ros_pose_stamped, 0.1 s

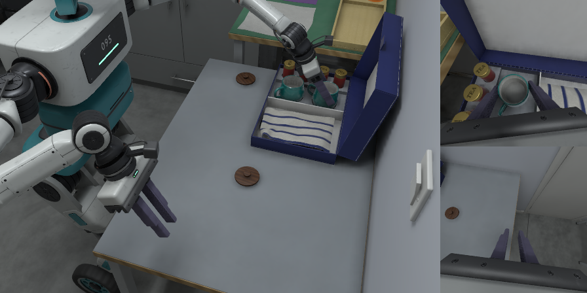R 452 -360 219, 42 1 -91, 0 -100 -1, 26. L 699 382 56, 50 17 -85, 32 -95 0, 82. Base. Camera 717 -773 945, -23 65 -72, 95 32 -1
right_pose: {position: {x: 0.4516, y: -0.3601, z: 0.2194}, orientation: {x: -0.977, y: -0.001, z: -0.215, w: 0.003}}
right_gripper: {position: 0.0257}
left_pose: {position: {x: 0.6985, y: 0.3821, z: 0.0560}, orientation: {x: -0.948, y: -0.158, z: -0.273, w: 0.044}}
left_gripper: {position: 0.0816}
base: {forward: 0.0000, left: 0.0000, turn_left: 0.000}

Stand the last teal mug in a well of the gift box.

right_pose: {position: {x: 0.4514, y: -0.3603, z: 0.2194}, orientation: {x: -0.976, y: -0.001, z: -0.215, w: 0.003}}
left_pose: {position: {x: 0.6987, y: 0.3818, z: 0.0550}, orientation: {x: -0.948, y: -0.158, z: -0.273, w: 0.044}}
left_gripper: {position: 0.0936}
base: {forward: 0.0001, left: 0.0000, turn_left: 0.000}
